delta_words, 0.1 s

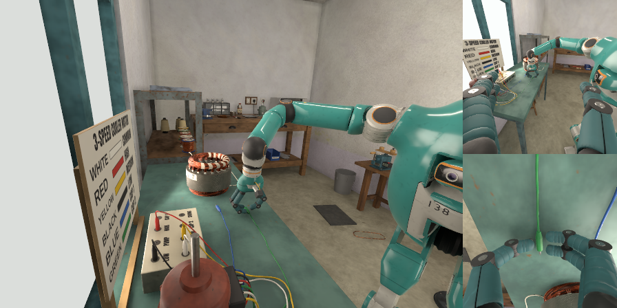R 67 395 633, -3 99 12, -95 1 -32, 16, tips 0 -17 129, 12 16 130, -12 16 130. L 421 99 156, -50 7 86, 87 3 50, 126, tips 0 75 145, 12 -74 147, -12 -74 147. Camera 405, 1 29 96, 100 -3 0

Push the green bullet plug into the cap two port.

R down 6 away 1 tipaway 0 open 1t500500500i500500501m500500500 L right 0
